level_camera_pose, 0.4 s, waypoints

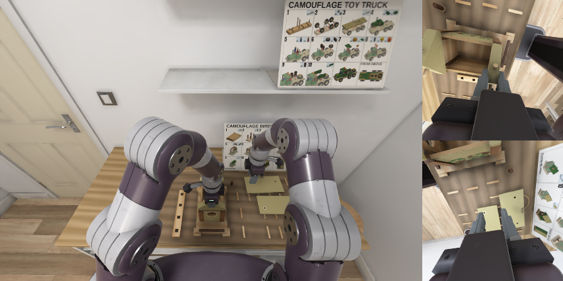R 189 648 436, 0 100 0, 1 0 100, 36. L 2 648 318, 0 100 0, -1 0 -100, 21. Base. Camera 863, 0 69 73, 100 0 0
R547662359500600500501500600036 L500662330500600500499500400021 B500500500

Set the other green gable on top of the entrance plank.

L500664330501600499499499400000
